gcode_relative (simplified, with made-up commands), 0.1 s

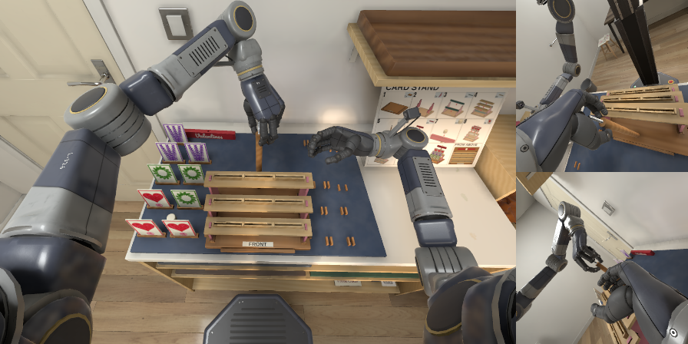R 453 -155 274, -63 78 0, 78 63 -1, 36, tips 15 21 125, 21 73 126, 4 72 126, -13 73 121, -27 74 109. L 505 -5 281, 0 0 -100, 83 56 0, 27, tips 15 -26 124, 24 -68 125, 6 -67 125, -10 -40 63, -22 -39 56. Base. Head 0 54. Camera 107 -1 681, 58 0 -82, 0 -100 0

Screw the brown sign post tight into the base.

T2 G91 G1 X0.1 Y-0.3 Z-1.2 A0.0 B0.0 C0.0 S26.3
T2 M100 (ring) 0.1 0.0 1.0
